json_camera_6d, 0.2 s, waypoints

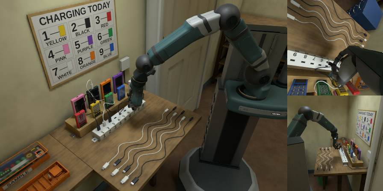R -73 33 1023, -53 27 80, 18 96 -20, 0, tips 18 35 106, 20 54 108, 7 45 63. Base. Camera 749, 0 -81 -59
{"arm": {"position": [-0.073, 0.033, 1.023], "rotation": [0.827, -0.035, 0.561, 0.178, 0.963, -0.201], "gripper": 0.000, "thumb": [0.018, 0.035, 0.106], "index": [0.020, 0.054, 0.108], "middle": [0.007, 0.045, 0.063]}, "base": [0.000, 0.000, 0.000]}

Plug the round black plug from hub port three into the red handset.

{"arm": {"position": [-0.116, 0.034, 0.992], "rotation": [0.770, 0.204, 0.604, -0.034, 0.959, -0.281], "gripper": 0.000, "thumb": [0.020, 0.044, 0.102], "index": [0.021, 0.046, 0.103], "middle": [0.007, 0.045, 0.063]}, "base": [0.000, 0.000, 0.000]}
